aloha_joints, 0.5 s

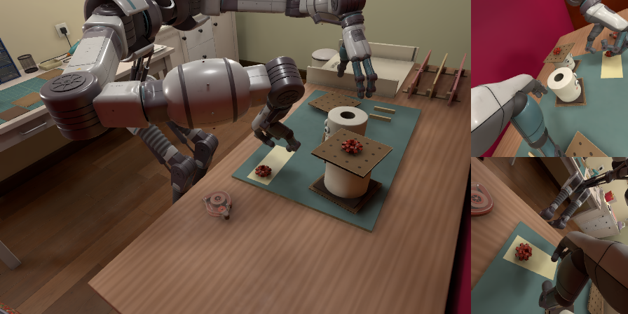R joints 113 59 -83 98 113 -86 -131, 698 -278 872, 36 25 -90, -90 34 -27, 32, tips 24 22 137, 24 94 138, 9 54 93. L joints 111 35 -72 94 77 -65 4, 822 11 958, 4 2 -100, -60 80 0, 119, tips 21 22 147, 30 -138 149, 6 -139 149. Torso joints 360. Base. Camera 951 -938 1396, -42 67 -61, 88 47 -9
[1.944, 0.603, -1.262, 1.634, 1.339, -1.132, 0.066, 1.00, 0.021, 0.022, 0.147, 0.030, -0.138, 0.149, 0.006, -0.139, 0.149, 1.969, 1.024, -1.455, 1.707, 1.977, -1.506, -2.288, 0.27, 0.024, 0.022, 0.137, 0.024, 0.094, 0.138, 0.009, 0.054, 0.093, 0.360, 0.000, 0.000, 0.000]

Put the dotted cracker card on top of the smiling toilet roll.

[1.872, 0.811, -1.280, 1.927, 1.047, -1.183, 0.548, 1.00, 0.020, 0.030, 0.142, 0.030, -0.146, 0.143, 0.006, -0.146, 0.144, 2.014, 0.917, -1.549, 1.535, 2.058, -1.807, -2.050, 0.27, 0.023, 0.022, 0.137, 0.023, 0.094, 0.138, 0.009, 0.055, 0.092, 0.359, 0.000, 0.000, 0.000]
